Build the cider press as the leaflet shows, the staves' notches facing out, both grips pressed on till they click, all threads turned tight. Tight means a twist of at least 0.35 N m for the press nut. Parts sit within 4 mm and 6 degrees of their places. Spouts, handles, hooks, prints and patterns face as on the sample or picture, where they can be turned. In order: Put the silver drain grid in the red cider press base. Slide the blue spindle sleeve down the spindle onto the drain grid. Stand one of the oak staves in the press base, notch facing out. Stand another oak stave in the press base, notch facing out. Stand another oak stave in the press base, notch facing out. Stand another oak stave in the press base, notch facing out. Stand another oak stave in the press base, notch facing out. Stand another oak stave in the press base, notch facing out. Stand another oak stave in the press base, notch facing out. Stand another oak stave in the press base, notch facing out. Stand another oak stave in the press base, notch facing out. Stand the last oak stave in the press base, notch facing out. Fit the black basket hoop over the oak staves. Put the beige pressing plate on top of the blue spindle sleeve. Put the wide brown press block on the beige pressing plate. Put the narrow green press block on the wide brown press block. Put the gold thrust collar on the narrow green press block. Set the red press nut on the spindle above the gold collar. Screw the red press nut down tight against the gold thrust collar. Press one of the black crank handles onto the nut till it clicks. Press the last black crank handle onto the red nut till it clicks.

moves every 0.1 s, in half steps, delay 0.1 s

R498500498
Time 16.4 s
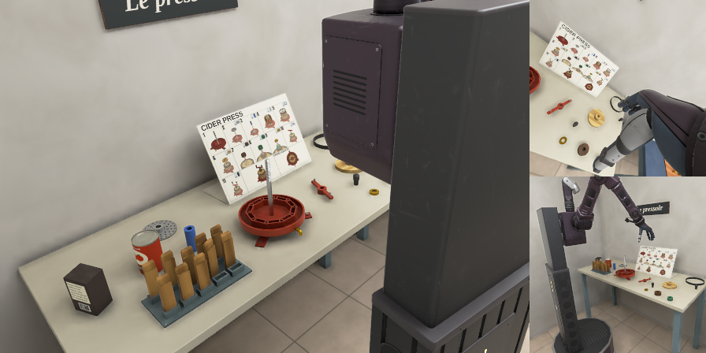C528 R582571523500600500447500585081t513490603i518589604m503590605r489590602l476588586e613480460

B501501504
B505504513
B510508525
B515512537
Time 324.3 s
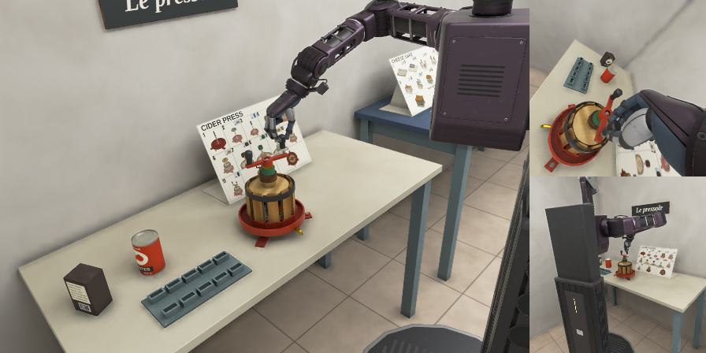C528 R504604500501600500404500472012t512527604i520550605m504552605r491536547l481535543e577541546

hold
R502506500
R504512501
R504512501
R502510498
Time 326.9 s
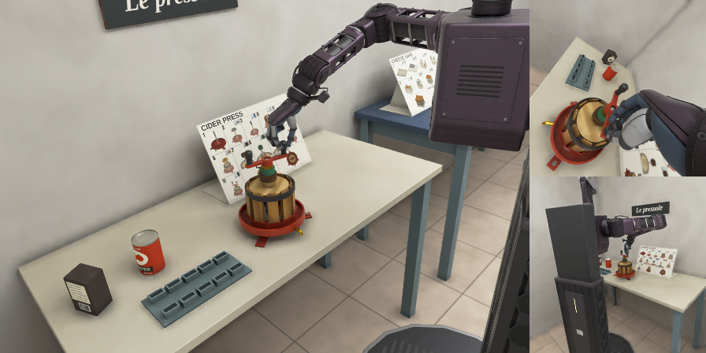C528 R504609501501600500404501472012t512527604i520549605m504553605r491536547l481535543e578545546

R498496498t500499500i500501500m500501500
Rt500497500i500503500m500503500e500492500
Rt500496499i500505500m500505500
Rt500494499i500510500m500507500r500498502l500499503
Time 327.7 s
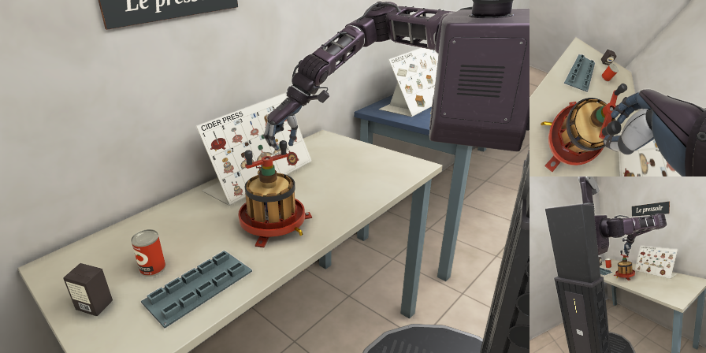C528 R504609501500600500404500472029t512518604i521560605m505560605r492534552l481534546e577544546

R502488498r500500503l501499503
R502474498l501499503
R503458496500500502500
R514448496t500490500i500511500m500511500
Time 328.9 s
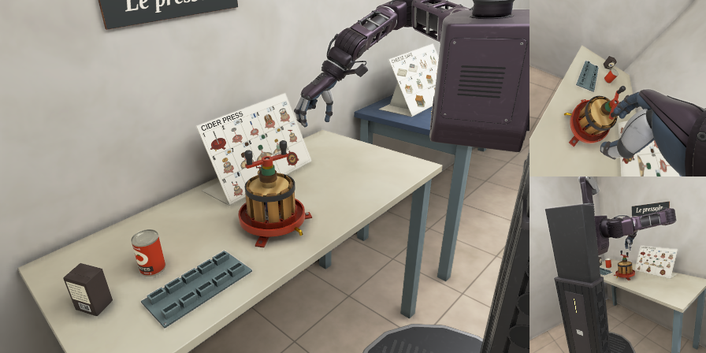C528 R527594502499600500404499472050t513509604i520571605m505571605r492534556l482533550e598538552

R509496495
hold
R500500498
hold
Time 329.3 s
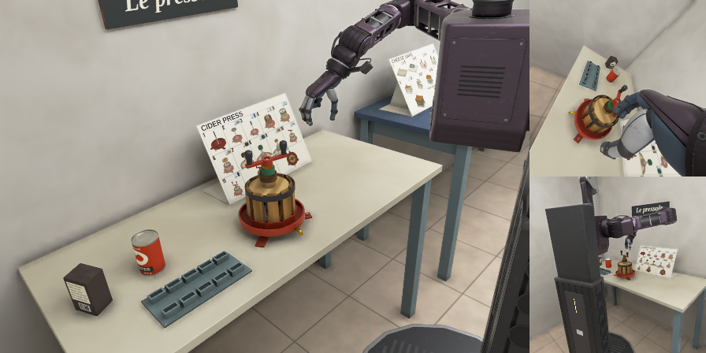C528 R529593501500600500404500473050t513509604i520571605m505571605r492534556l482533550e600537552

hold
hold
R500500498
hold
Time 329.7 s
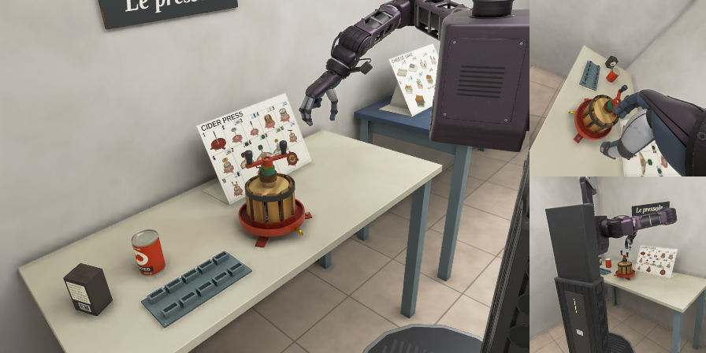C528 R529594501500600499404500473050t513509604i520571605m505571605r492534556l482533550e600537552

hold
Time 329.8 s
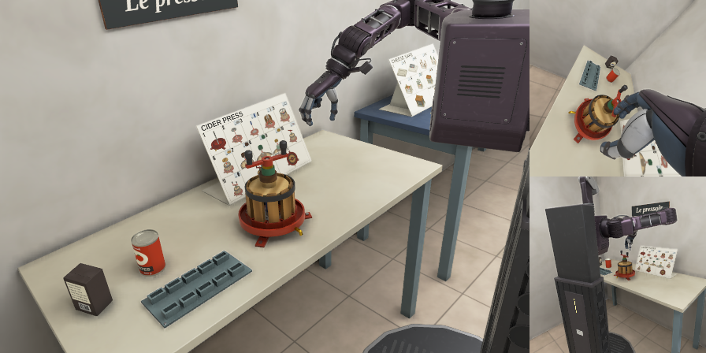C528 R529594501500600499404500473050t513509604i520571605m505571605r492534556l482533550e600537553

R500500498
hold
hold
R500500498
done
